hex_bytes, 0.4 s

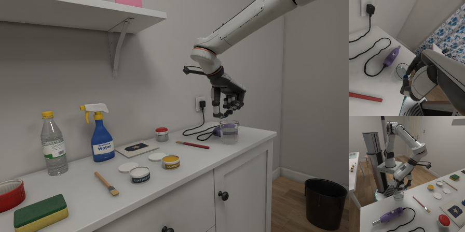R 197 177 791, -1 100 -1, 77 1 63, 5, tips 24 47 155, 26 83 157, 9 63 92, -14 60 82, -31 58 74. Camera 1095, -1 19 98, 100 7 0

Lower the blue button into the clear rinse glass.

848A048C6800800800FFF800800800800800800800800800800800800800800800
